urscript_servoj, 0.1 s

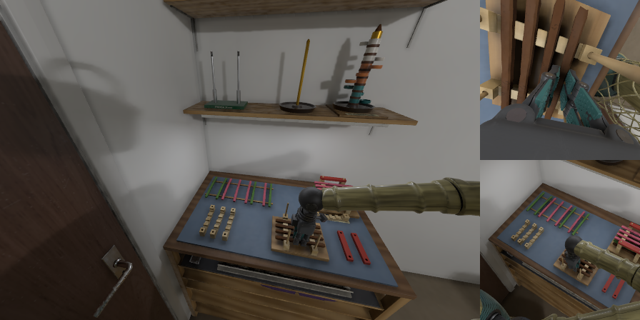R joints 120 66 45 133 -93 -69 -10, 524 -305 60, 0 0 -100, -95 30 0, 13. Torso joints 671. Base. Camera 140 -11 694, 86 -9 -51, -11 -99 0
servoj([2.0955, 1.1490, 0.7768, 2.3205, -1.6285, -1.2109, -0.1689])
rq_move(224)
set_torso([0.671])
set_base([0.000, 0.000, 0.0000])

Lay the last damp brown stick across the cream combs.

servoj([2.0945, 1.1476, 0.7769, 2.3197, -1.6282, -1.2095, -0.1684])
rq_move(190)
set_base([0.000, 0.000, -0.0003])
